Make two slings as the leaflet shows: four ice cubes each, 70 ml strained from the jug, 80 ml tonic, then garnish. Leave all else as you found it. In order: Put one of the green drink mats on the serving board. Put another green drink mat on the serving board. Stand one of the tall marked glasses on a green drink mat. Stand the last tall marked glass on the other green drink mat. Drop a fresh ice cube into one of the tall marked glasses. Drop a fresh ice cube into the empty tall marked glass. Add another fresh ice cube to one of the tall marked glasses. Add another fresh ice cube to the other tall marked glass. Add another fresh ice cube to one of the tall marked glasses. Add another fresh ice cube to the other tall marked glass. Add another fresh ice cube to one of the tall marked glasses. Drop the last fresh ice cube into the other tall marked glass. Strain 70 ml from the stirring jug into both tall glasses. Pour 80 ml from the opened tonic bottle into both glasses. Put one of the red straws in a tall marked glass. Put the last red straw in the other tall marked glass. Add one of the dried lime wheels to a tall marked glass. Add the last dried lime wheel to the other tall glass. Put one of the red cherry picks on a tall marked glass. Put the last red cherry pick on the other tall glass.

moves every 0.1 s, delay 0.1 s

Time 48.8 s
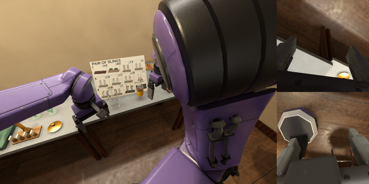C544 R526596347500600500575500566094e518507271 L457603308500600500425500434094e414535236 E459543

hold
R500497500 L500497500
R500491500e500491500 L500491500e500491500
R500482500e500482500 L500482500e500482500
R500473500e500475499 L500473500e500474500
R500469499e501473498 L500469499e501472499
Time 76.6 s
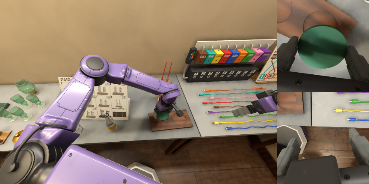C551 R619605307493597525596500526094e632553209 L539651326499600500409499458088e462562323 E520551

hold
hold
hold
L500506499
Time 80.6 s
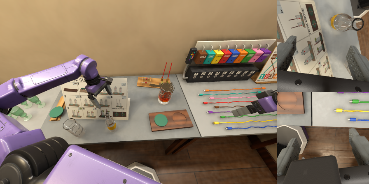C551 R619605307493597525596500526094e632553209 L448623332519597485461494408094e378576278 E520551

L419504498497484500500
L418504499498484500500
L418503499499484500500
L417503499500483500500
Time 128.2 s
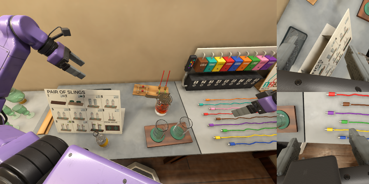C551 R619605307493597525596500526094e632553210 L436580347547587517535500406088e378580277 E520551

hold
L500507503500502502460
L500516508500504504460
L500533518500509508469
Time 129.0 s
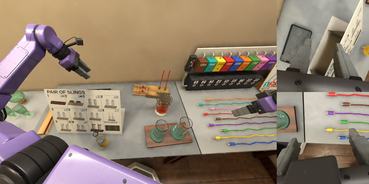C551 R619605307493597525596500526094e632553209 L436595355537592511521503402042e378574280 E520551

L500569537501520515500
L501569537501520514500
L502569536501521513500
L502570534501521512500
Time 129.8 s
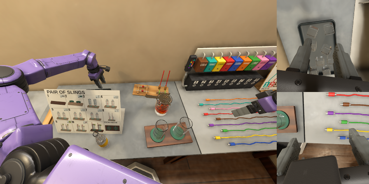C551 R619605307493597525596500526094e632553209 L437642379508600499472502404042e399560307 E520551

L503535516502511505500
L502518508502506503500
L501507504
L500502501501501500500
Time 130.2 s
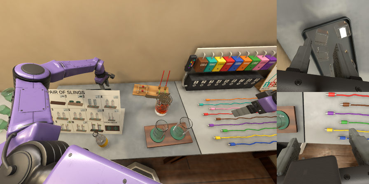C551 R619605307493597525596500526094e632553209 L438656385500600499457500410042e409564315 E520551

hold
hold
hold
L500504500
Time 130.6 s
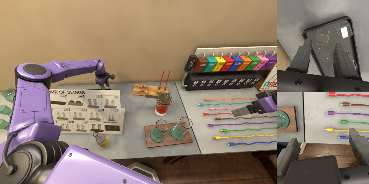C551 R619605307493597525596500526094e632553209 L438657385500600500457500410042e409565315 E520551

L499509500500499500500
L498519501
L497526501500498501500
L497530501
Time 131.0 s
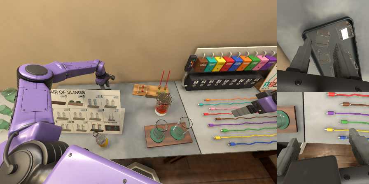C551 R619605307493597525596500526094e632553210 L438660385500600500457500410042e410566316 E520551

L498527501
L499520500
L499512500
hold
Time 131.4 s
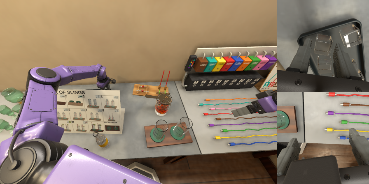C551 R619605307493597525596500526094e632553209 L437669385499600500458499409042e413571318 E520551

L500502500
hold
L500500500500500500460
L500500500500500500460
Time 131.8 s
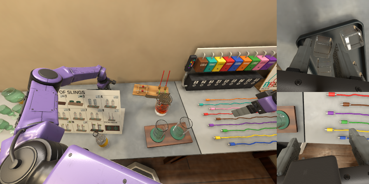C551 R619605307493597525596500526094e632553209 L437671386499600500458500409042e413572318 E520551

L500500500500500500460
L500500500500500500490
L500500500500500500490
L500500500500500500490
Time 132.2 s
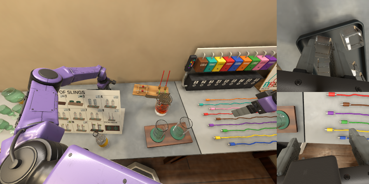C551 R619605307493597525596500526094e632553209 L437671386499600500458500409029e413572318 E520551

hold
hold
hold
hold
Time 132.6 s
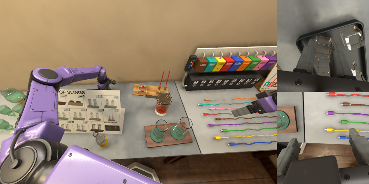C551 R619605307493597525596500526094e632553209 L437671386499600500458500409029e413572318 E520551

L500495500
L500490500
L501478500500499500500
L503467501
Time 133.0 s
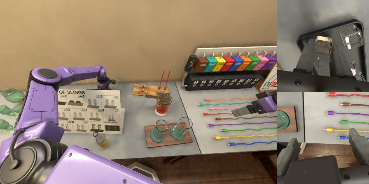C551 R619605307493597525596500526094e632553209 L437669386499600500458500409029e413571318 E520551

L509452504500497499500
L515443506499495500500
L524439505499494500500
L532441502499493500500
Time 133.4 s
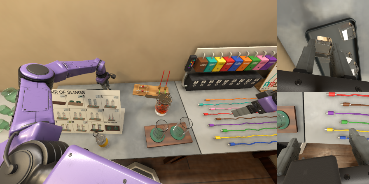C551 R619605307493597525596500526094e632553209 L439655387500600501461501408029e411564316 E520551

L542450495500493500500
L551460487500492500500
L560472479500492500500
L565480474500493500500
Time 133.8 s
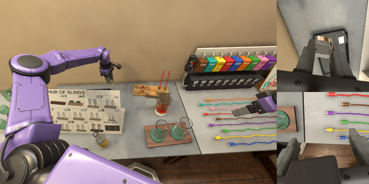C551 R619605307493597525596500526094e632553209 L452637386500600500469500405029e413556316 E520551

L566485468499493500500
L564486462499493500500
L556487454499492499500
L549487446500492499500
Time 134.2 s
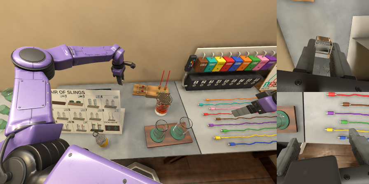C551 R619605307493597525596500526094e632553209 L474631376499600500478500403029e420551318 E520551

L541487439500492499500
L537487434500493500500
L534488431499493500500
L534488430499493500500
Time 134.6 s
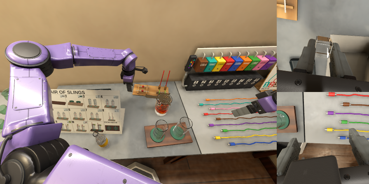C551 R619605307493597525596500526094e632553209 L490627357500600501487501401029e421546316 E520551

L533488431499493500500
L534488431499492500500
L535489432499492499500
L537491434499492499500
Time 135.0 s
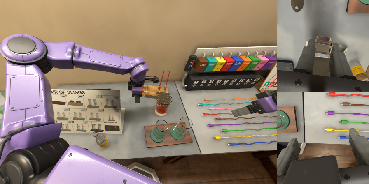C551 R619605307493597525596500526094e632553209 L502623333500600500496500400029e424541316 E520551

L543495439499493499500
L549500446500493500500
L553506456500493500500
L553513465499494499500
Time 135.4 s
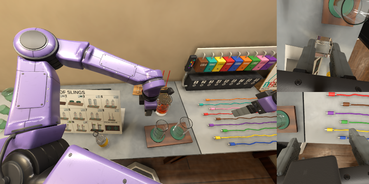C551 R619605307493597525596500526094e632553210 L516620312500600500505500400029e437538317 E520551

L542519476499495499500
L528524485
L514523493
L505519498500500499513
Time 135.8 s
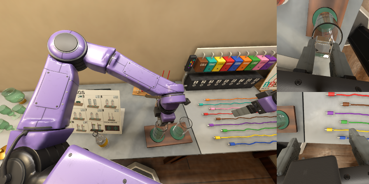C551 R619605307493597525596500526094e632553210 L531626302499600500511500401029e454541318 E520551

L501512500
L500506500500500499500
hold
hold
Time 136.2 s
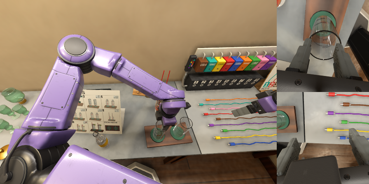C551 R619605307493597525596500526094e632553209 L532631301500600500511500401042e457543319 E520551

hold
L500494501
L500488502
L496480509500497499500
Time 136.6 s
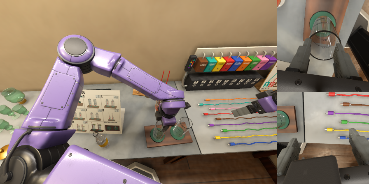C551 R619605307493597525596500526094e632553209 L532631301500600500511500401042e457543319 E520551

L490476517500493499500
L478478533500487498500
L466484545500481498500
L455492553500477498500
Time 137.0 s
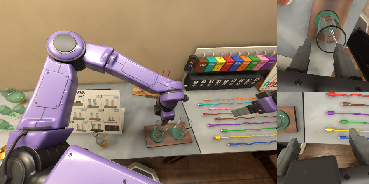C551 R619605307493596525596500526094e632553210 L529624307502600500518500402042e450540319 E520551

L448498553500476498500
L443502552500475498500
L441503550500475498500
L440504549499474499500
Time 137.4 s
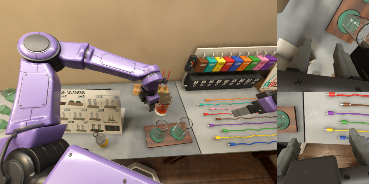C551 R619605307493597525596500526094e632553209 L513622324505600501545498410042e431542317 E520551

L439504549500475499500
L439505550499474500500
L439505550500475500500
L439505550499475501500
